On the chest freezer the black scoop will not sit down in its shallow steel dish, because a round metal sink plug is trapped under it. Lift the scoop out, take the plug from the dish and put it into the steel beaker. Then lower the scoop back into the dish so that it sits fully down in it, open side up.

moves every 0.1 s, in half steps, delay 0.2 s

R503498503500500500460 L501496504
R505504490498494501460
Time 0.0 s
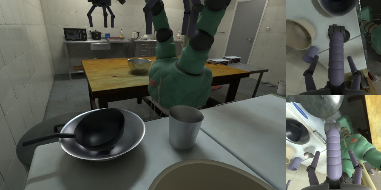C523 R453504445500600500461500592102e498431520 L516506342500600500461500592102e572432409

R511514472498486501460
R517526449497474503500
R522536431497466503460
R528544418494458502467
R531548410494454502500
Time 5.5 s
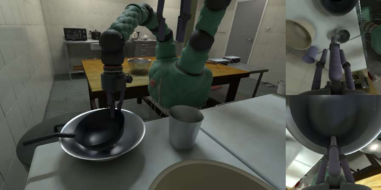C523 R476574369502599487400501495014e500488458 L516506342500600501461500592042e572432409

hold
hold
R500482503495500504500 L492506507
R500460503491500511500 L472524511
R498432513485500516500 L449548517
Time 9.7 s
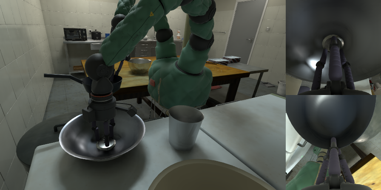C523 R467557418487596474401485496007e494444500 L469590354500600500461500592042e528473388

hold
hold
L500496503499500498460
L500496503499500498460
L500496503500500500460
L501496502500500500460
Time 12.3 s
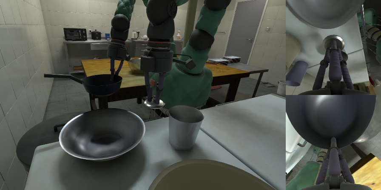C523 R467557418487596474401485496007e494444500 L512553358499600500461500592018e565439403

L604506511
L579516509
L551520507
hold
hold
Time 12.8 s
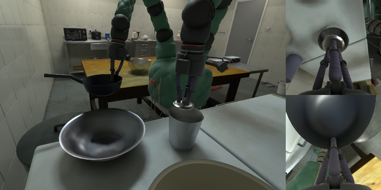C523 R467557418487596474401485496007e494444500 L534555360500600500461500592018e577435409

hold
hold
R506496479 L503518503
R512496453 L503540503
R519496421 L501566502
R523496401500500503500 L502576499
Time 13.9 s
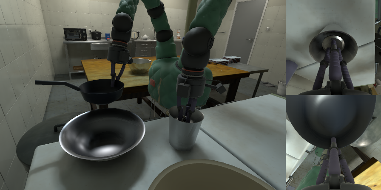C523 R471558397486596475401484496007e498451484 L536573360500600500461500592019e572443400

R523508398 L500562503
R517522425 L501548504
R512530453 L503534503
R506524479 L503520503
R503512495498500501500
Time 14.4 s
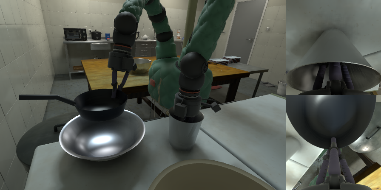C523 R476559374485596476401484496007e503465468 L536588360500600500461500592018e568452392

hold
hold
hold
hold
L500498503500500500513
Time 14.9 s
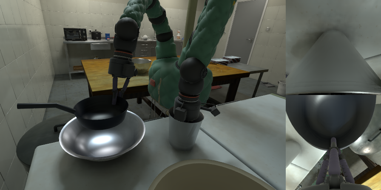C523 R477563371485596475402483496007e504469465 L537591360500600500461500592018e568454391

hold
hold
hold
hold
hold
L503484503
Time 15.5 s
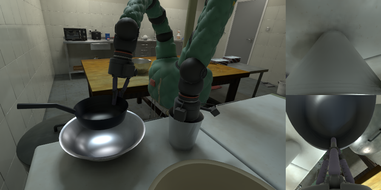C523 R477563371485596475402483496007e504469465 L536591360500600500461500592032e568454391

L501460502
R503506503 L501430502
R503526503 L500406503
R503548503500500503500 L501390504
R503564503 L500380503
R501568502 L500374503
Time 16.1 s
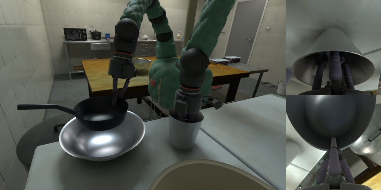C523 R477564371485596475401483496007e504470464 L536583360500600500461500592032e570448395

R501568504 L503372503
R500560503 L503374503
R501554504 L501384504
R501542502 L500398503
R501532502 L500416503
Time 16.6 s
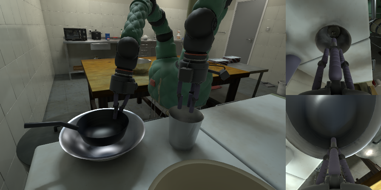C523 R477579371484596476402482496007e503478461 L537558360500600499461501592032e577435409

R501520502 L501440502
L503466503
hold
R501498504
L500496503
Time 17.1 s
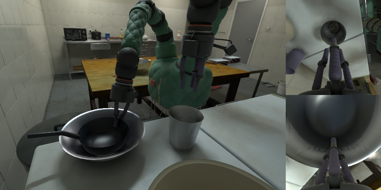C523 R477586371484596475402482496007e502483460 L536542360500600500461500592032e582430417

hold
R501498504500500500514
hold
hold
hold
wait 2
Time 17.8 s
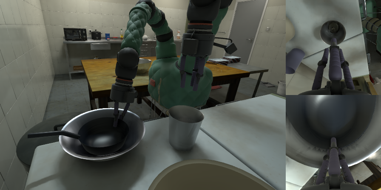C523 R477586371484595475402482496008e502482460 L536541360500600500461500592032e582430417

R501492502
R505480506
R506462510
R510438518
R514420525
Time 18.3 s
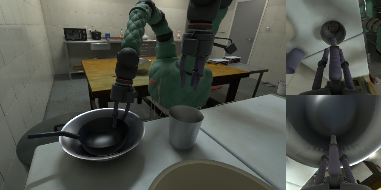C523 R477586371484596475402482496021e502482460 L536541360500600500461500592032e582430417

R516404537
R513394549
R511394565502500499500
R507400576
R505412583
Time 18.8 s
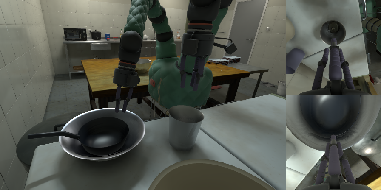C523 R479570376483595475402482496021e504468467 L536541360500600500461500592032e582430417

R501422578
R500436568
R501450554
R501468536
hold
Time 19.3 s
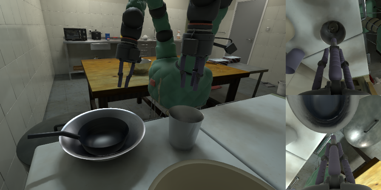C523 R480552391484595475402482496021e504450482 L536541360500600500461500592032e581430417

hold
hold
hold
hold
hold
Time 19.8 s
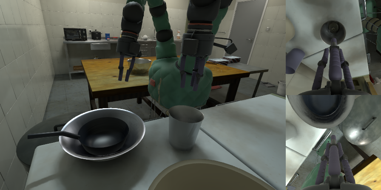C523 R480549395484596476402483496021e505447485 L536541360500600500461500592032e581430417

hold
hold
hold
hold
hold
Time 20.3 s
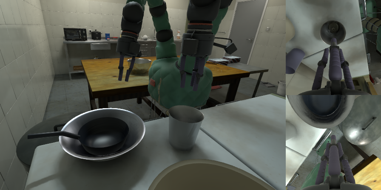C523 R480549395484596476402483496021e505447485 L536541360500600500461500592032e581430417

done
